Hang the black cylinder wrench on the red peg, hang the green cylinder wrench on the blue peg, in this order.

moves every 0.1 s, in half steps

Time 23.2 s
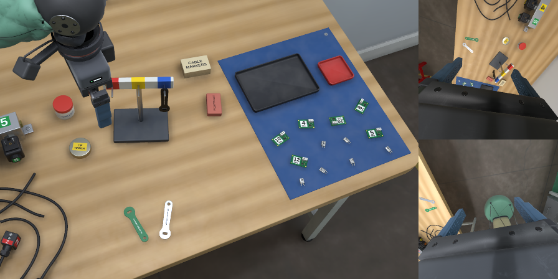C561 R550708260500600500546500411110e592668142 L467684367500600500454500589110e349673361

R498498498 L499496496500500500460
L498498498504502501460
L500500502508506501460
R499496496 L501504508516514503460
L504510515524524504460
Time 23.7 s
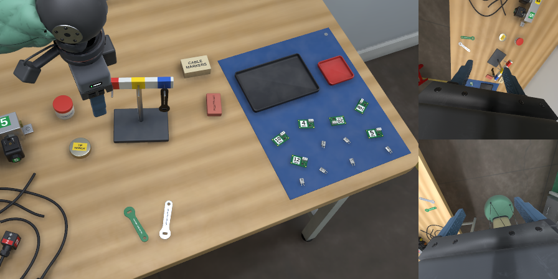C561 R550708260500600500546500411110e592668142 L468685369499600509460492591057e350673361

L505514521531530507469
L506516523539536511500
L508518526542538513500
L510520526542540517500
L510520524539538521500
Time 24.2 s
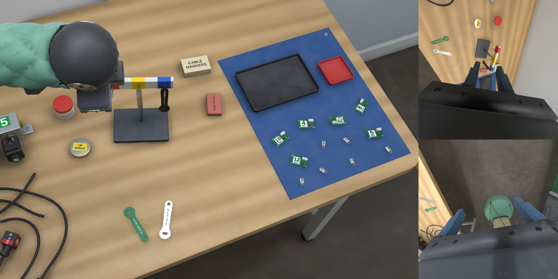C561 R550708260500600500546500411110e592668142 L470691377496590543495457590036e351673362

L511520522539536523500
L511520522538536525500
L511520520540534529500
L511522520540532529500
L513522516539532531500
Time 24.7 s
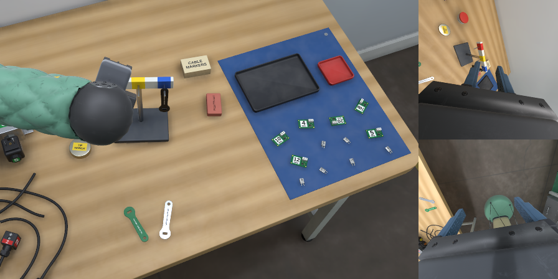C561 R550708260500600500546500411110e592668142 L473697383494568573535433566036e353674363

L515522517539530531500
L518524515539528531500
L516526513539526531500
L518528511541526533500
L521530510541526533500e523486508
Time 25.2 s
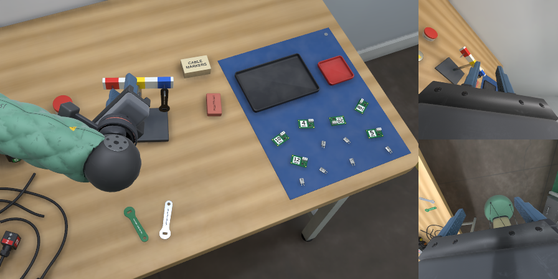C561 R550708260500600500546500411110e592668142 L478704387498539592565431531036e356674364

L525532506541526533500
L526536504541526533500
L530546503541524533500
L535552500541522535500
L539562494536520538500
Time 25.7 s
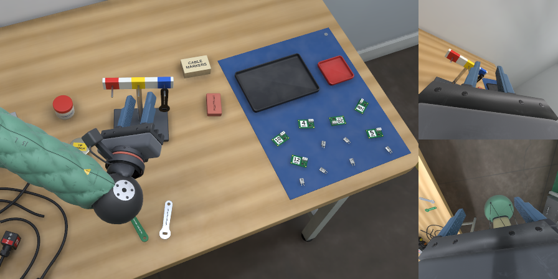C561 R550708260500600500546500411110e592668142 L487718389514502599588455488036e364672366

R501498496 L542574491527514543500
L542584489519506546500
L542580493511496544500e620498520
L535572500502488539500e603520515
L525554508495486530500e576532509
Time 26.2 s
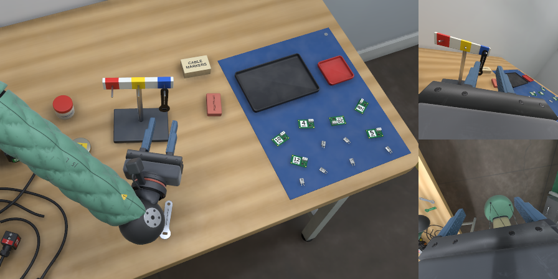C561 R551708260500600500546500411110e592667142 L497738388515496599598491484036e388671371

R496496497 L515534519495488519500e544530505
L507516521496492510500e520526503
L503502519e506526501
L502496512
L499496504
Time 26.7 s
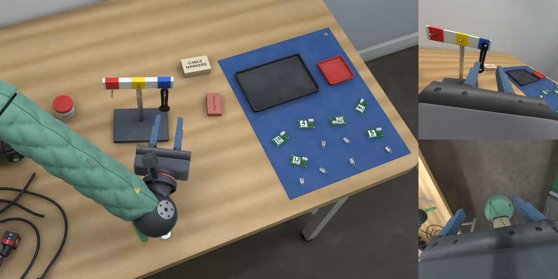C561 R550708260500600500546500411110e592667142 L499743393509500600600500491036e391677372

hold
hold
L498496498
R498498498
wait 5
L499492494
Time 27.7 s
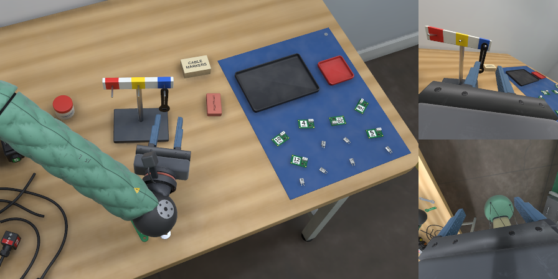C561 R550708260500600500546500411110e592667142 L499743393510500600600500490036e391677372

hold
hold
hold
L495498507
L491500519e490516500
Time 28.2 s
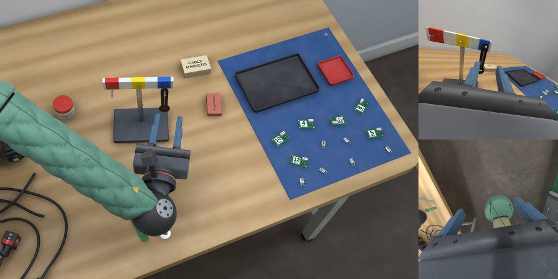C561 R550708260500600500546500411110e592667142 L499743394510500600600500490036e390677372

L485500532500500502500e478526498
L483500542e474528498
L487500542e480524499
Re501510508 L494498537e488524498
L500496526e496518499
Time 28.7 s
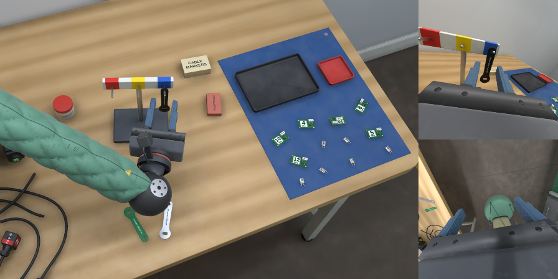C561 R550708260500600500546500411110e592668142 L496744405509500600600500491036e381683371

L501496516e502512500
L501496506
hold
hold
hold
L498496498502500500464
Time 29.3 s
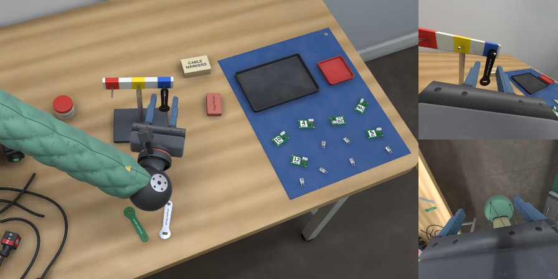C561 R550708260500600500546500411110e592668142 L496744407510500600600500490036e380685370

hold
L498496498500500500500
hold
hold
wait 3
L501494494
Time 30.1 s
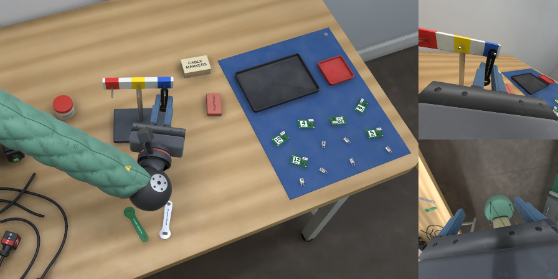C561 R550708260500600500546500411110e592668142 L496744407510500600600501490014e380685370

L501494492
L500492486
L499490480
L501490472
L499490467
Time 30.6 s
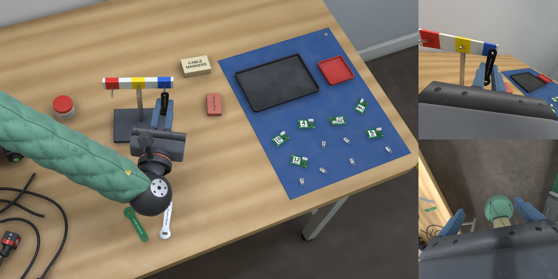C561 R550708260500600500546500411110e592668142 L497743403510500600600501490014e381685370

L491490468
L478490472
L453492478
L432494485
L416496490
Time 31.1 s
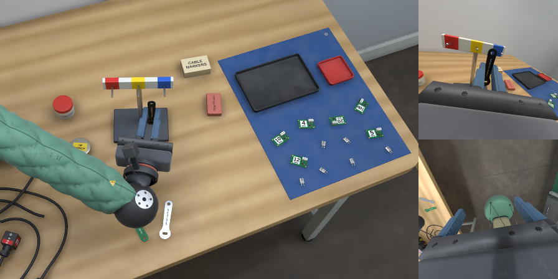C561 R550708260500600500546500411110e592668142 L488742397510500600600501490014e372686369

R498496498 L410498491
L424498495
L439498502
L464498506
L483498505
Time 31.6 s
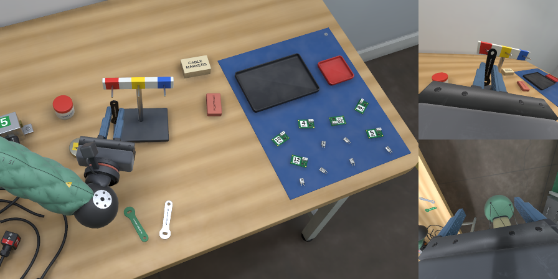C561 R550708260500600500546500411110e592668142 L470742397510500600600500490014e353687363

R501498496 L496496501
hold
hold
L498496498
L498496498
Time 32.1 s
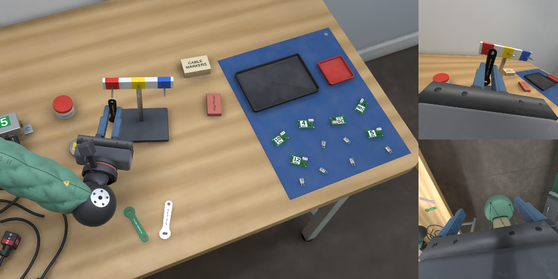C561 R550708260500600500546500411110e592668142 L470742397510500600600500490014e352687363

R498498498
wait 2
L498496500
L497496504
L497498508
L498498510
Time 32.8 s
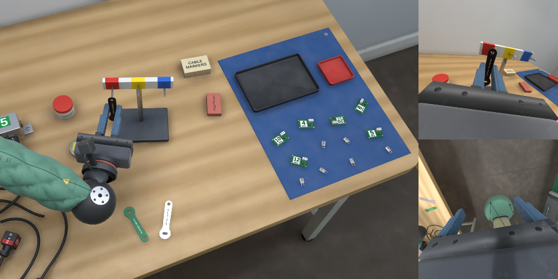C561 R550708260500600500546500411110e592668142 L469742399510500600600501490014e352687362

L498498512
L498498512
L498500514
L498500514
L498500512
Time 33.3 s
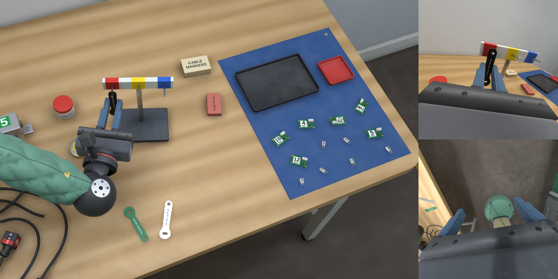C561 R550708261500600500546500411110e592668142 L469743403510500600600501490014e351687362

L498498512
L499498508
L497498504
hold
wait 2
L500496498500500500522
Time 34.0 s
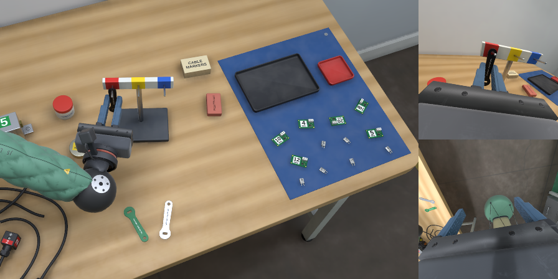C561 R550708260500600500546500411110e592668142 L469744405510500600600501490014e351687362

hold
hold
L499496496
hold
hold
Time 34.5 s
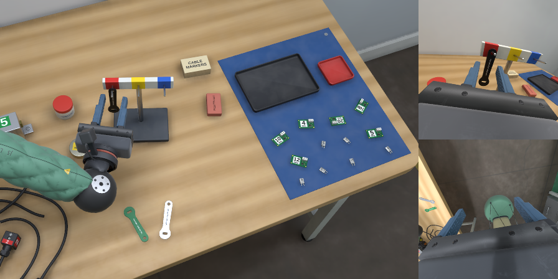C561 R550708260500600500546500411110e592668142 L469744405510500600600501490036e351687362

hold
hold
hold
L500496490
L499496480
L502496466498500498500
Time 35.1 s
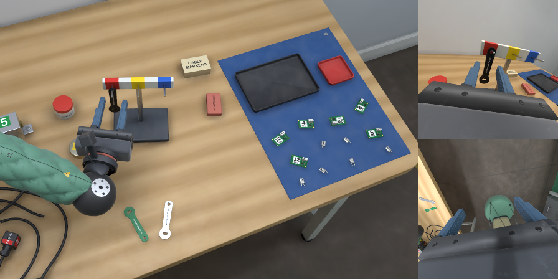C561 R550708261500600500546500411110e592668142 L469744403510500600600500490036e351687362

L503498456495498495500
L504502450488496486500
L504504450482494477500
L505508456473488467500
L507512461466484458500
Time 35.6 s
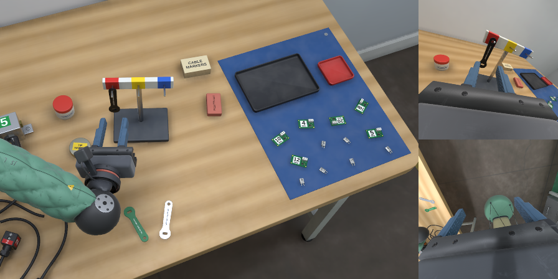C561 R550708260500600500546500411110e592668142 L471746391505516599598479499036e355687363

L508512465466480450500
L506512466468474448500
L505510468472470447500
L505510468474470447500
L505510468476468447500
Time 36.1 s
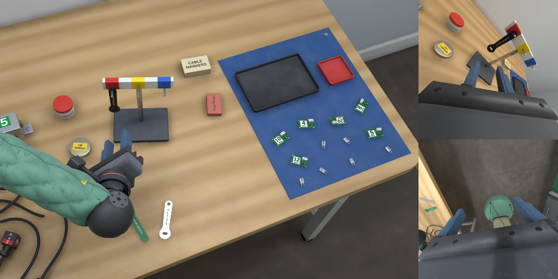C561 R550708261500600500546500411110e592668143 L472750383496541591574440530036e359687365

L505508468478466448500
L507506469481464446500
L507508471482462448500e523494510
L507508471484462449500
L507506471487462447500
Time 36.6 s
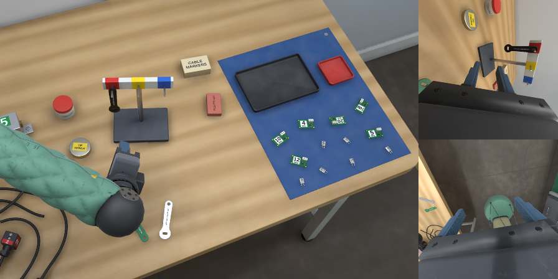C561 R550708260500600500546500411110e592668143 L475753375491559580523423559036e363686366

L507506471489462447500
L507506473488462449500
L509506473490460450500
L507506471490458450500
L509506471492456450500
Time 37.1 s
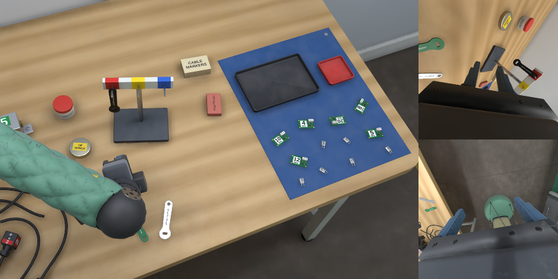C561 R550708260500600500546500411110e592668143 L477756368493570571464432564036e364687367

L507506473492456452500
L507504473491454454500
L507504473493452458500
L507504473492450460500e523498508
L507506473490450460500
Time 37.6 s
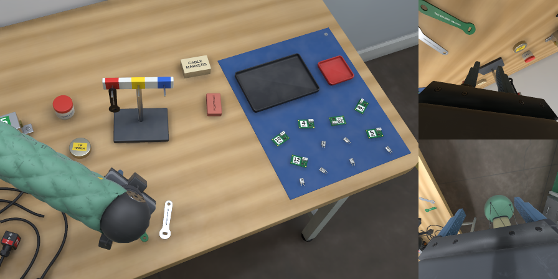C561 R550708260500600500546500411110e592668143 L479758362493576564421457544036e366687367

L507504473488448462500
L505506470483446467500
L505506470481446470500
L505506470478444472500
L505506472474446473500
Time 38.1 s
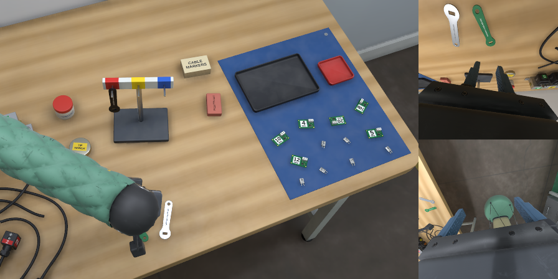C561 R550708260500600500546500411110e592668143 L480760354490589545401490497036e368688368

L505504470470448475500
L505504468465448478500
L507506469463452480500
L507510473464458482500
L506514477466464482500
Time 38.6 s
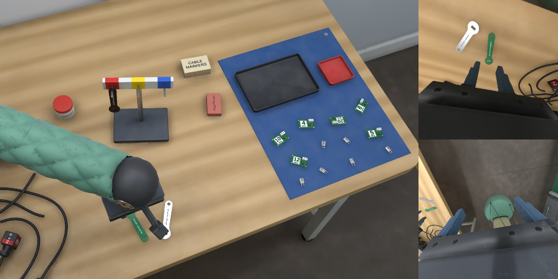C561 R550708260500600500546500411110e592668143 L482763347495599511411501455036e364687366

L505522483474474487500
L502526486483486493500
L501524492492494497500
L500516498498498498500
R499496496 L498508498
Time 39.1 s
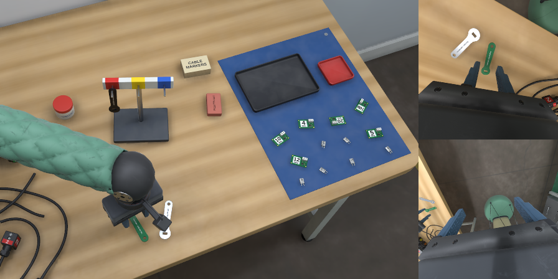C561 R550708261500600500546500411110e592668142 L483769346500600500416500446036e361688366

hold
hold
hold
hold
L500502498
L501510496
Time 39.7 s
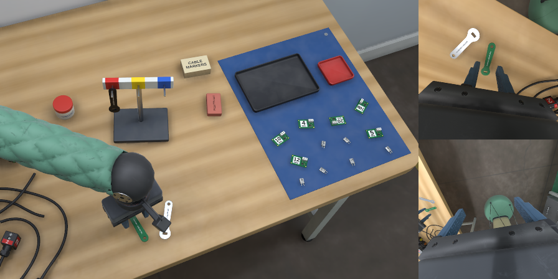C561 R550708260500600500546500411110e592668142 L483771345500600500415500447036e361688366

L501520496e519500507
L501526494
L503522496
L501518496
L498510498
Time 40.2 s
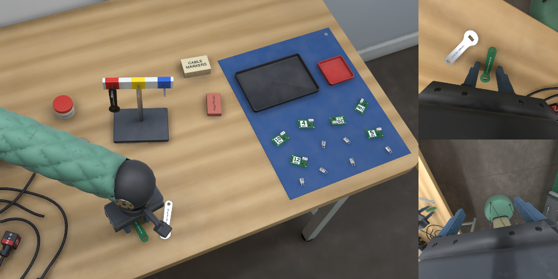C561 R550708260500600500546500411110e592668142 L484777345500600500415500447036e363689366

L498504498
hold
hold
hold
L500496498500500500464
hold
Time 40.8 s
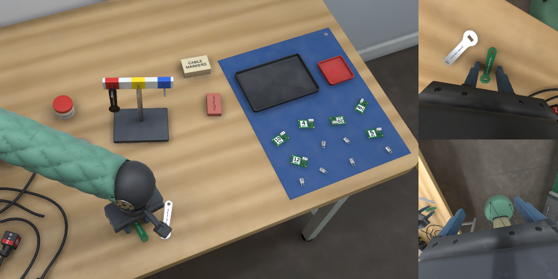C561 R550708260500600500546500411110e592668142 L484778345500600500415500447035e364689366

hold
hold
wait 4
L498492498
L498484498
L498468498
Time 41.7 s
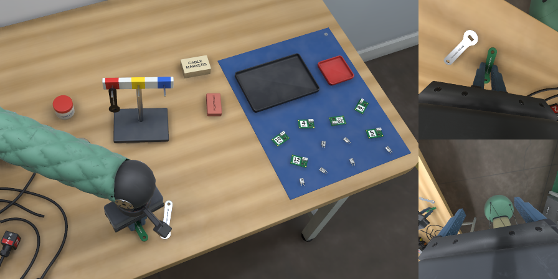C561 R550708260500600500546500411110e592668142 L483777345500600500415500447014e363689366

L498452498
L496442501504506501500
L491438505510514504500
L484446513519524505500
L474454520527534509500
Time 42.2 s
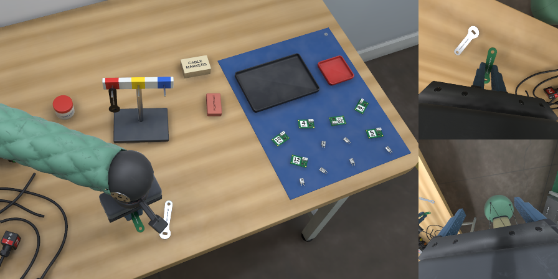C561 R550708260500600500546500411110e592668142 L482764346499600505412501453014e360686365

L469464525530544513500
L469470527532552515500
L469474529529556519500
L469476527525556522500
L473476526522556528500
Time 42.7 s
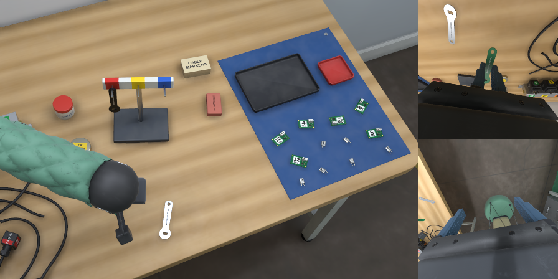C561 R550708260500600500546500411110e592668142 L474756355494594535400494501014e355686364

L478478525519556530500
L480478525515556533500
L480480523512554535500
L484480522512554537500
L486480522512554538500
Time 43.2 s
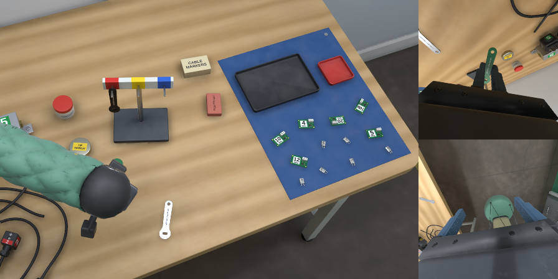C561 R550708260500600500546500411110e592668142 L468751362490585551420463546014e353685363

L488480522511552540500
L490482521511552542500
L495482519511550542500
L497482520511550542500
L501484520509550542500
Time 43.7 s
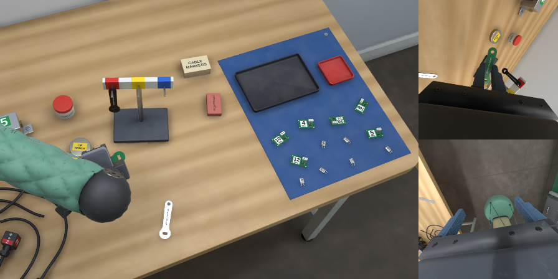C561 R550708260500600500546500411110e592668142 L467747367486576564463437568014e353686363

L503484521509550542500
L505486519511550542500
L507486519513550545500e511498506
L511486520511548544500e513498506
L515486519511548542500e512500504
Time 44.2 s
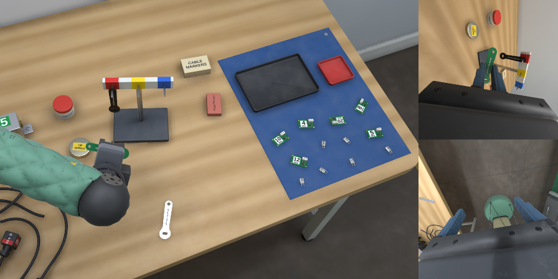C561 R550708260500600500546500411110e592668142 L468744374491564577528428563014e353685363

L519488519513548545500
L521488520515546545500
L525492520514546547500
L529490521516544547500
L537490522518542548500
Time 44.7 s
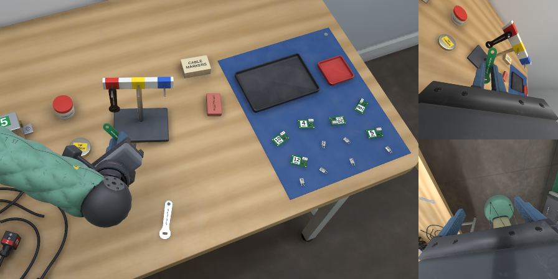C561 R550708260500600500546500411110e592668142 L475743380501552586578446532014e355686364

L541492521522540548500
L547492522529534547500
L551492525537528547500e565504521
L557494524542520541500e582510522
L559490524547514536500e586516520
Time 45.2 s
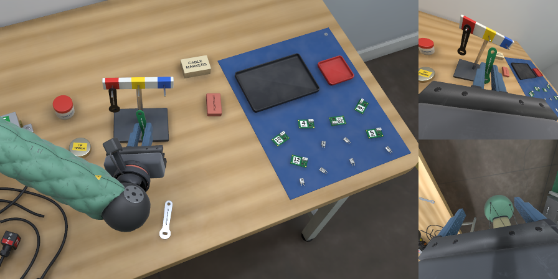C561 R550708260500600500546500411110e592668142 L488741387509528596598481497014e367687368

L550496527546508528500e580516517
L538496529537504518500
L523498530527502511500
L509498530515500505500
L502498523
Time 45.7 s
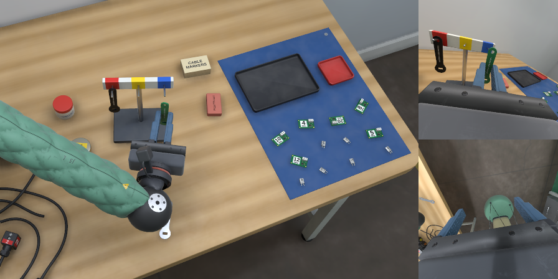C561 R550708260500600500546500411110e592668142 L497742395510501600600500490014e379690370

R498498498 L500498514
L499498506
hold
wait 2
R499496496
hold
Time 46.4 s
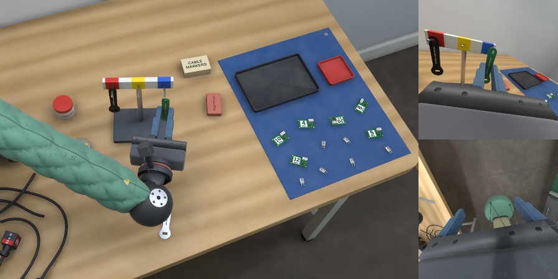C561 R550708260500600500546500411110e592668142 L497742398510500600600500490014e379690370

hold
hold
L498496500
L498496502
L497496508
L496496510
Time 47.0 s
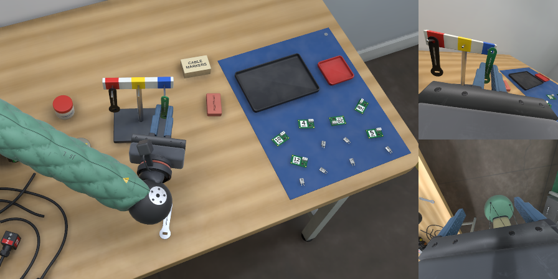C561 R550708260500600500546500411110e592668142 L497742400509500600600500491014e379690370

L496498512
L498498512
L498498514
L497498516
L497498516
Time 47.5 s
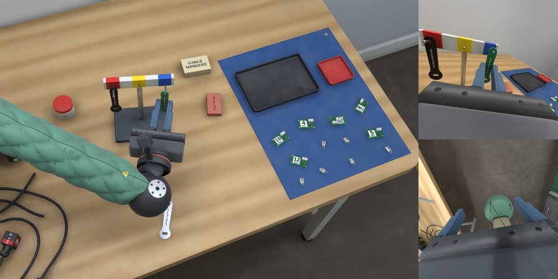C561 R550708260500600500546500411110e592668142 L496743404510500600600500490014e377690370

L495498515
L496500512
L499500506
hold
hold
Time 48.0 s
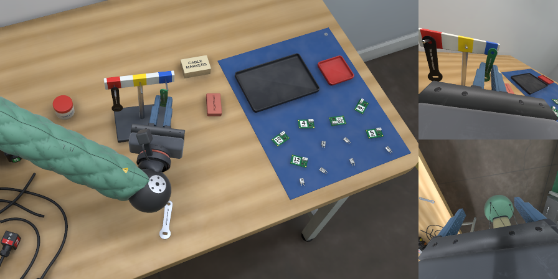C561 R550708260500600500546500411110e592668142 L496743406510500600600500490014e377690370

hold
L499496494
L500494490
R498496498 L502492486500498500500
L505492485500494500500
L506492489500488500500
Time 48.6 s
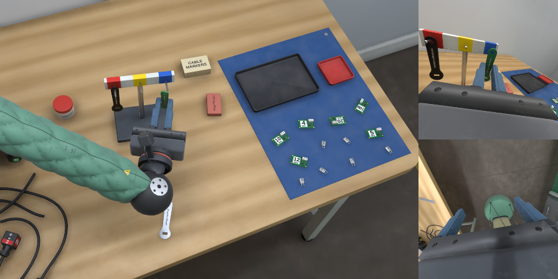C561 R550708260500600500546500411110e592668142 L497743404508500600600500492014e379691370

L507494495500482500500
L506494499500482500500
L504494499502486500500
hold
L499494496500498500500
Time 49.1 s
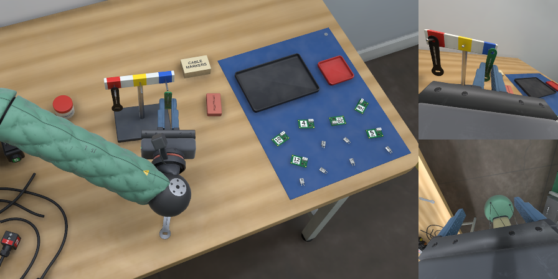C561 R550708261500600500546500411110e592668143 L498743404495500600600500505014e386692371

hold
hold
hold
hold
hold
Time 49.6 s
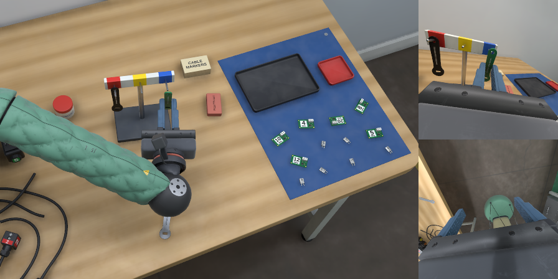C561 R550708260500600500546500411110e592668142 L498742404495500600600500505014e387692371

R498498498
L498496500
hold
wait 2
L498496500
L498496502
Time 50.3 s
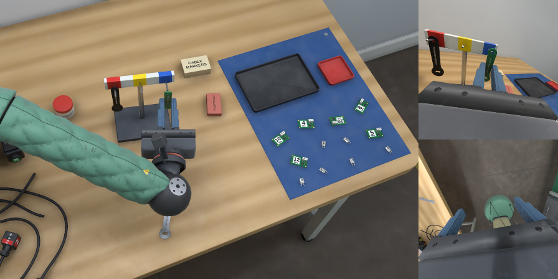C561 R550708260500600500546500411110e592668142 L498742404495500600600500505014e386692371

L495498505e510496502
L496498510
L496498512
L496498512
L496498513
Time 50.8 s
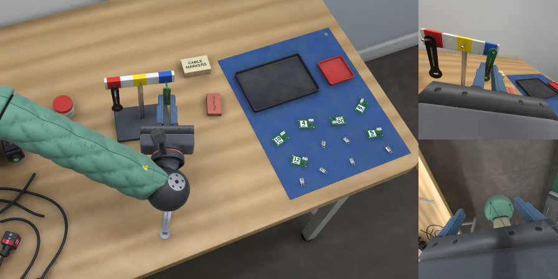C561 R550708260500600500546500411110e592668142 L497743407495500600600500505014e386691371

L496498513
L496500510
L497498504
hold
hold
L498496500500500500521
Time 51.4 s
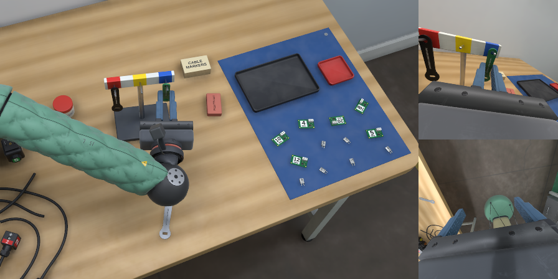C561 R550708260500600500546500411110e592668142 L497744410495500600600500505014e385691371

hold
L498496498
hold
hold
hold
